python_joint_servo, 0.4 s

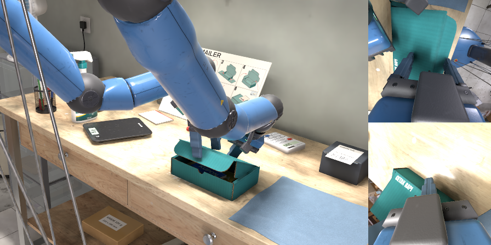R joints 1 37 47 30 -79 -35, 666 -117 42, 11 49 -86, 51 -77 -38, 0. L joints -29 34 69 13 -101 -64, 543 -98 108, -9 -20 -98, -99 11 7, 78. Torso joints 706. Base. Camera -372 -591 597, 79 49 -37, 55 -84 5
right.servo_j([0.020, 0.650, 0.820, 0.529, -1.385, -0.605])
right.gripper.move(0.000)
left.servo_j([-0.509, 0.596, 1.202, 0.225, -1.772, -1.116])
left.gripper.move(0.078)
torso.move(0.706)
base.move(0.000, 0.000, 0.000)

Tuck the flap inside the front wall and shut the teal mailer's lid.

right.servo_j([0.020, 0.658, 0.798, 0.530, -1.372, -0.612])
left.servo_j([-0.560, 0.408, 1.434, 0.073, -1.507, -1.142])
left.gripper.move(0.064)
